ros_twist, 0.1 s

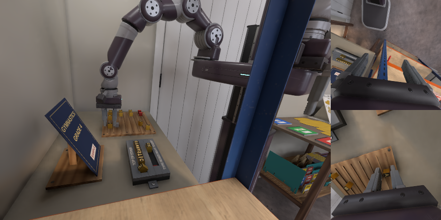R 479 -303 891, -1 0 -100, 91 -41 -1, 28. L 269 208 1111, 0 0 -100, 0 100 0, 94. Base. Camera 672 307 1166, -60 -74 -30, -79 60 11

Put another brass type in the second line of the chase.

right_twist: {linear: {x: 0.003, y: 0.004, z: -0.018}, angular: {x: 0.00, y: 0.00, z: 0.00}}
right_gripper: {position: 0.028}
left_twist: {linear: {x: 0.000, y: 0.000, z: 0.000}, angular: {x: 0.00, y: 0.00, z: 0.00}}
left_gripper: {position: 0.094}
cmd_vel: {linear: {x: 0.000, y: 0.000}, angular: {z: 0.00}}
